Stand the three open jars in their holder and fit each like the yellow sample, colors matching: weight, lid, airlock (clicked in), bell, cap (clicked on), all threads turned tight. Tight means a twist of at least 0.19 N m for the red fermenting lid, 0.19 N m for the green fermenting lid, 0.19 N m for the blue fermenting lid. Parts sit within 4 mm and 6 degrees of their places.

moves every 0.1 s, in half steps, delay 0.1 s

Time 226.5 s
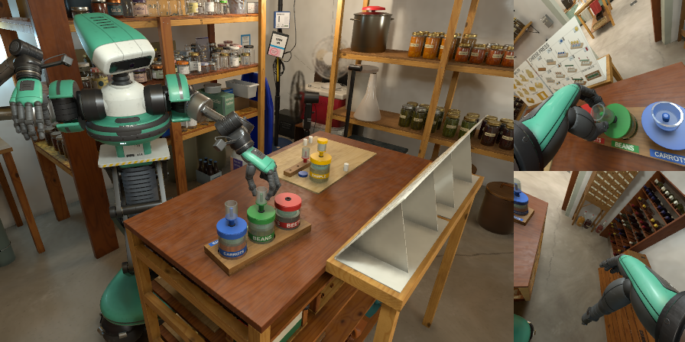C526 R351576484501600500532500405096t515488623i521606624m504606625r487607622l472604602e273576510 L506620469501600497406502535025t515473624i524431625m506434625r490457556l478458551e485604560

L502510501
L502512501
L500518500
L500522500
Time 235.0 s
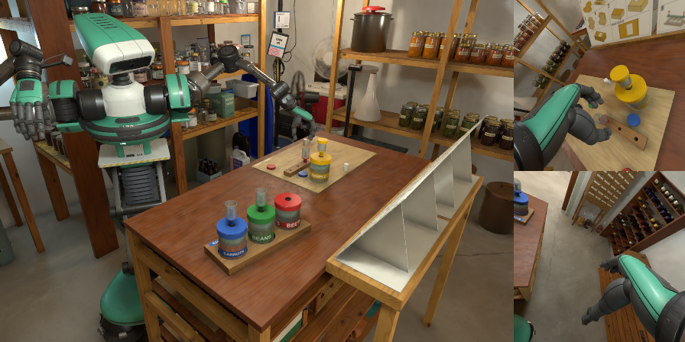C526 R351576484501600500532500405096t515488623i521606624m504606625r487607622l472604602e273576510 L552623591500600499402499481050t515486624i524421625m506421626r490460566l479461560e472552647

L527546565501490498500
L516534544
L508520522500498500500
L504508508
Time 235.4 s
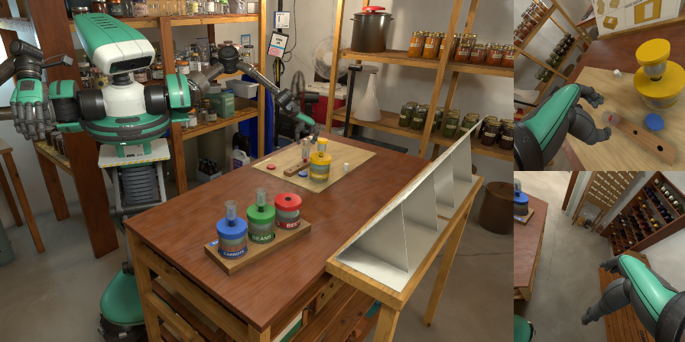C526 R352576484501600500532500405096t515488623i521606624m504606625r487607622l472604602e273576510 L557632604500600500403500475050t515486624i524421625m506421626r490460566l479461560e471553649

hold
hold
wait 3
L501500498
hold
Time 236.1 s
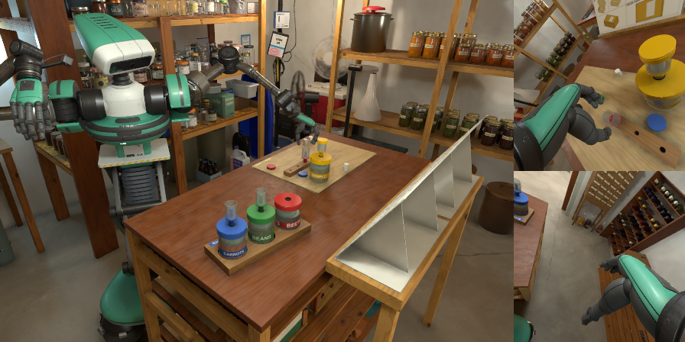C526 R352576484501600500532500405096t515488623i521606624m504606625r487607622l472604602e273576510 L558633604500600500403500475050t515486624i524421625m506421626r490460566l479461560e471554649

hold
L500510503
L499520507
L501524506
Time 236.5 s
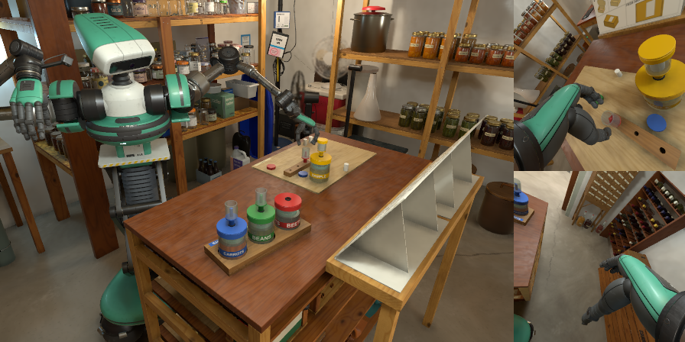C526 R352576484501600500532500405096t515488623i521606624m504606625r487607622l472604602e273576510 L558634604500600500403500475050t515486624i524421625m506421626r490460566l479461560e472554649

L500522503
L500530500
L500538500t500497500i500503500m500504499
L500534500t500495500i500505500m500506499
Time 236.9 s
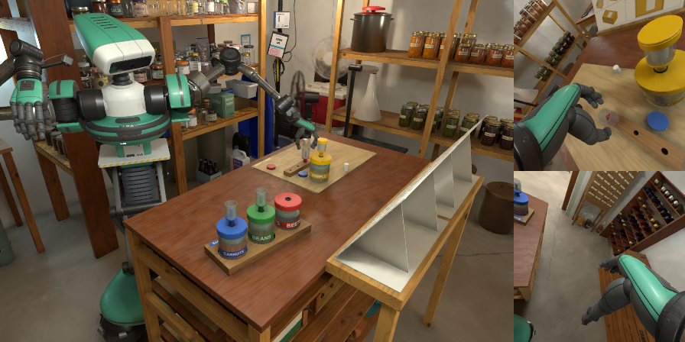C526 R352576484501600500532500405096t515488623i521606624m504606625r487607622l472604602e273576510 L558640605500600500403500475050t515486624i524421625m506421626r490460566l479461560e473555648

L500522500
L499510502t500496500i500504500m500504500
Lt500496500i500504500m500504500
Li500504500m500504500
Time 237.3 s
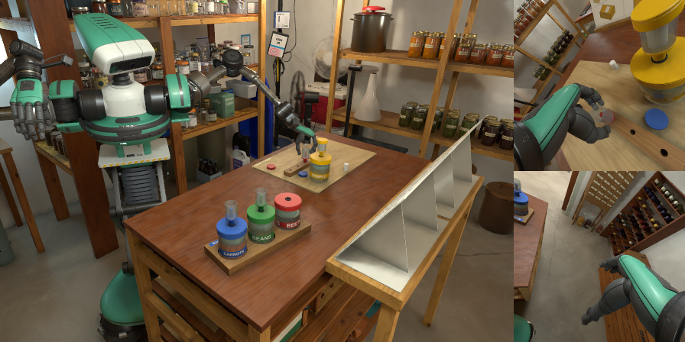C526 R352576484501600500532500405096t515488623i521606624m504606625r487607622l472604602e273576510 L558645605500600500403500475040t515481624i524425625m506427625r490460566l479461560e475557647

Lt500496500i500504500m501504500
Lt500496500i500504500m501504500
Lt500496500i500504500m500504500
L500500500t500501500i500499500m500504500
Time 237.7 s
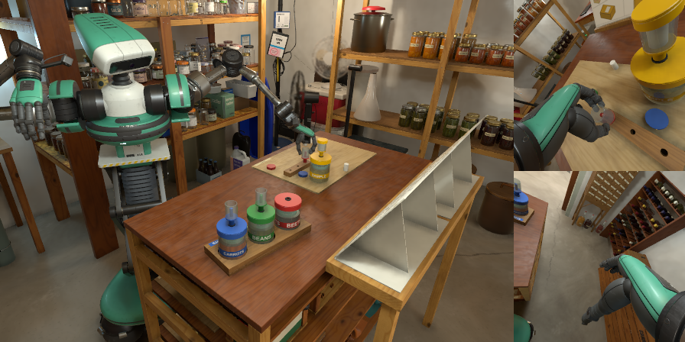C526 R352576484501600500532500405096t515488623i521606624m504606625r487607622l472604602e273576510 L558645605500600500403500475031t515477624i524430625m507432625r490460566l479461560e475557647

Lt501485497i499506499m499506498r500500499l500500499
Lt503468489i498514496m499513494r500500497l500500497
Lt504462485i497518495m499516493
Li497518494m500516492r500500497l501500497
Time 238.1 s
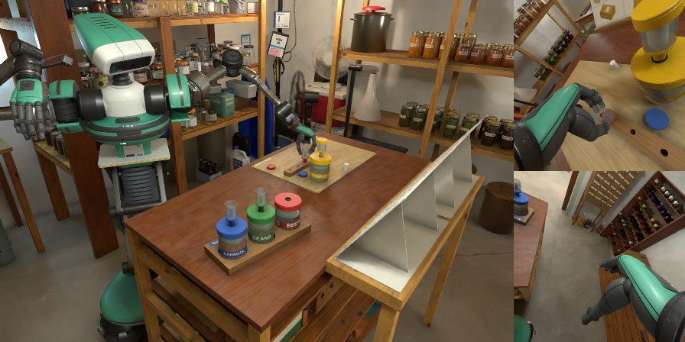C526 R352576484501600500532500405096t515488623i521606624m504606625r487607622l472604602e273576510 L558645605500600500403500475027t515475624i524432625m506434625r490460565l479460559e475557647

Lt503463484i497521493m500519492r500500497l501499498
Ll501499498
Lt504462483r500500497l500500498
L500496500t504461483i497522493m499520491l500500498
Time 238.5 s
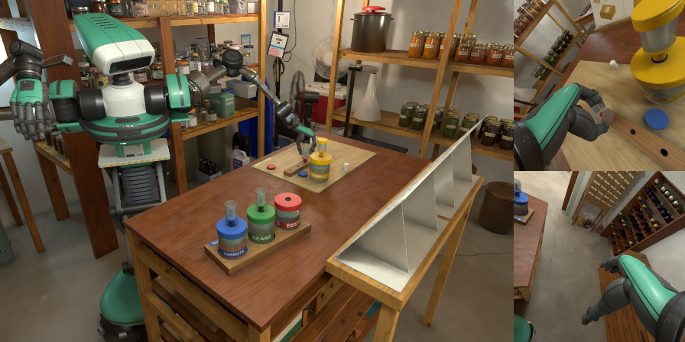C526 R352576484501600500532500405096t515488623i521606624m504606625r487607622l472604602e273576510 L558645605500600500403500475026t515474624i524432625m506434625r490460561l479460555e475557647

L500480500t504460481i497522492m499521490r500499497l500500498
L500462497i497523492l500499498
L493448489t505459481r500499498l500499498
L485444475500502500500
